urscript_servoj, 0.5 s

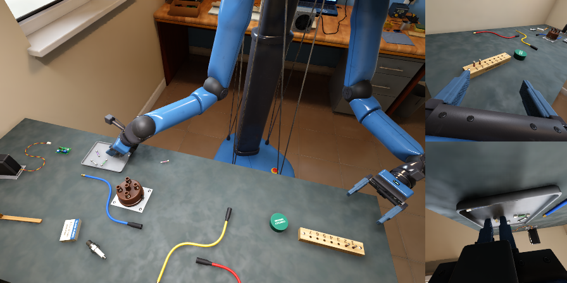R joints 55 7 89 -37 -71 -122, 263 -694 24, -22 -67 -71, 95 -32 0, 16. L joints 11 18 70 70 -78 92, 612 110 76, 36 -87 -34, -92 -38 0, 94. Torso joints 672. Base. Camera 849 -411 708, -65 11 -75, 14 99 3
servoj([0.9534, 0.1280, 1.5604, -0.6504, -1.2327, -2.1243]) # right
rq_move(213) # right
servoj([0.1919, 0.3062, 1.2259, 1.2220, -1.3700, 1.6042]) # left
rq_move(0) # left
set_torso([0.672])
set_base([0.000, 0.000, 0.0000])

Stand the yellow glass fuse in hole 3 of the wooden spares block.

servoj([0.9536, 0.1285, 1.5584, -0.6507, -1.2312, -2.1235]) # right
rq_move(221) # right
set_base([0.000, 0.000, 0.0001])
